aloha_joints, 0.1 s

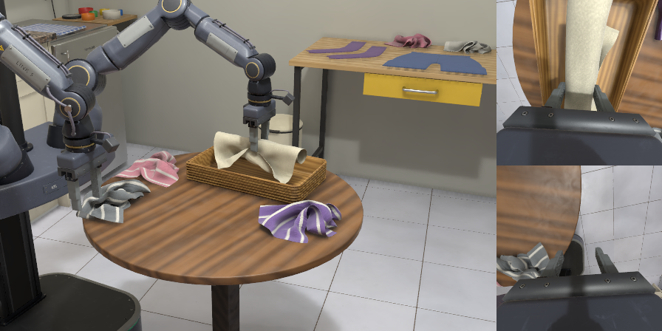R joints -8 23 -4 116 -26 46 20, 399 -200 132, 0 0 -100, 5 -100 0, 62. L joints 24 46 20 72 -38 66 5, 566 340 107, 0 0 -100, -4 -100 0, 53. Torso joints 439. Camera 1275 -1134 731, -42 82 -39, 89 45 0
[0.411, 0.795, 0.350, 1.259, -0.664, 1.149, 0.083, 0.48, -0.148, 0.393, -0.071, 2.017, -0.449, 0.810, 0.354, 0.56, 0.439]

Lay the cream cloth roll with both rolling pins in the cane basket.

[0.421, 0.810, 0.348, 1.263, -0.663, 1.121, 0.080, 0.43, -0.148, 0.393, -0.071, 2.017, -0.449, 0.810, 0.354, 0.56, 0.439]
